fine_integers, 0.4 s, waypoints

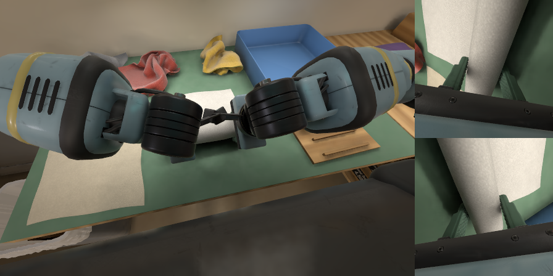R 446 -143 38, 50 -1 -87, 87 -1 50, 52. L 445 4 40, 50 0 -87, -87 1 -50, 52. Base. Head -12 58. Camera 214 -15 388, 52 -11 -85, -21 -98 0
44557,-14270,3806,19430,19140,5080,5238,44503,368,3952,-19172,19400,-5131,5222,0,0,0,-2104,10109

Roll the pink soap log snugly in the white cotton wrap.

44299,-14182,3424,19436,19023,5055,4977,44189,333,3652,-19172,19400,-5131,4951,21,-1,1,-2094,10095
